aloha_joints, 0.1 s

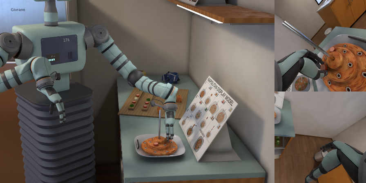R joints 38 56 -33 133 78 -115 100, 420 -204 250, 0 0 -100, 100 0 0, 81, tips 13 -10 103, 18 89 104, 3 90 105. L joints 29 30 -11 74 71 -74 -8, 550 270 69, 0 0 -100, -81 58 0, 16, tips 13 -24 105, 18 -55 105, 3 -52 105. Torso joints 340. Base. Camera 1537 -735 752, -73 61 -32, 64 77 0
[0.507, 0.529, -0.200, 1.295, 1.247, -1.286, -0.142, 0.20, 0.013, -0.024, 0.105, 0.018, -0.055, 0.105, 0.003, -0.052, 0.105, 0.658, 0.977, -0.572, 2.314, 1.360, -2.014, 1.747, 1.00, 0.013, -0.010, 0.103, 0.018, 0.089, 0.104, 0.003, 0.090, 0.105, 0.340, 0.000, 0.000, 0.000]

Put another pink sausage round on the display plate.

[0.505, 0.523, -0.203, 1.281, 1.240, -1.270, -0.158, 0.02, 0.013, -0.029, 0.104, 0.018, -0.053, 0.105, 0.003, -0.050, 0.105, 0.658, 0.977, -0.572, 2.314, 1.360, -2.014, 1.747, 1.00, 0.013, -0.010, 0.103, 0.018, 0.089, 0.104, 0.003, 0.090, 0.105, 0.340, 0.000, 0.000, 0.000]
